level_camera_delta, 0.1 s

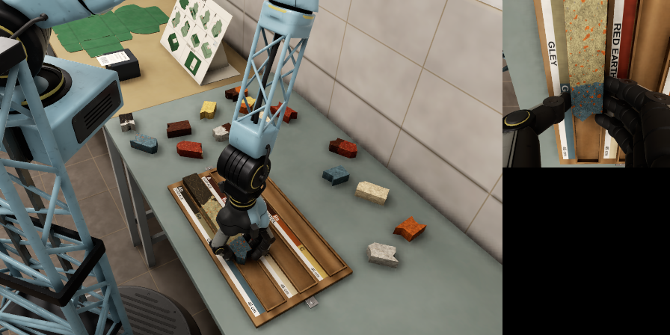R 8 849 608, 0 100 1, 89 0 46, 41, tips 0 -32 175, 30 30 178, 0 32 178, -30 26 177. Base. Camera 889, 3 69 73, 100 -4 0

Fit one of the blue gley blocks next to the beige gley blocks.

R499499501500500500502t500499500i500501500m500501500r500501500
